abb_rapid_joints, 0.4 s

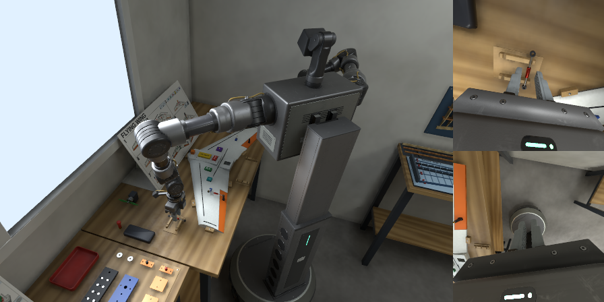R joints 94 43 -118 126 -68 -12 11, 402 -285 171, 0 0 -100, -37 -93 0, 12. L joints 56 96 -130 114 -17 -19 -41, 109 569 32, 0 1 -100, 74 -67 0, 28. Torso joints 915. Base. Camera -759 759 1116, 70 -35 -62, -41 -91 4
T_ROB_R: MoveAbsJ [94.4,42.7,-117.9,125.7,-67.5,-11.6,11.3], vmax, fine, tool0;
T_ROB_R: g_MoveTo 11.7;
T_ROB_L: MoveAbsJ [55.5,96.3,-129.9,113.7,-16.7,-19.5,-41.0], vmax, fine, tool0;
T_ROB_L: g_MoveTo 27.7;
Set_torso [914.9];
Set_base [0.0,0.0,0.0];

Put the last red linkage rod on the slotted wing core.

T_ROB_R: MoveAbsJ [94.4,42.8,-118.0,125.7,-67.5,-11.7,11.3], vmax, fine, tool0;
T_ROB_L: MoveAbsJ [54.5,94.1,-131.5,112.2,-13.9,-19.6,-40.5], vmax, fine, tool0;
Set_base [0.2,0.0,0.0];
